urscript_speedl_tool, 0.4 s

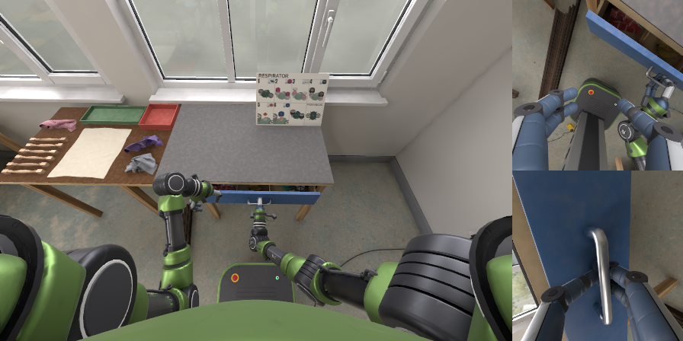R 21 933 401, 2 49 87, -1 87 -49, 0, tips 0 -3 142, 12 2 146, -12 3 145. L -201 719 296, 0 100 1, 92 0 40, 56, tips 0 37 145, 12 -36 147, -12 -36 146. Base. Head 0 57. Camera 1601, 0 84 54, 100 0 0

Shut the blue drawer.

speedl(in_tool([-0.002, -0.011, 0.025, 0.02, 0.00, 0.00]), a=5) # right
rq_move(255) # right
set_thumb([0.000, 0.007, -0.005]) # right
set_index([0.000, -0.007, -0.003]) # right
set_middle([0.000, -0.006, -0.002]) # right
speedl(in_tool([0.000, 0.000, 0.000, 0.00, 0.00, 0.00]), a=5) # left
rq_move(142) # left
set_thumb([0.000, 0.000, 0.000]) # left
set_index([0.000, 0.000, 0.000]) # left
set_middle([0.000, 0.000, 0.000]) # left
set_base([0.000, 0.000, 0.000])
set_head([0.00, 0.00])
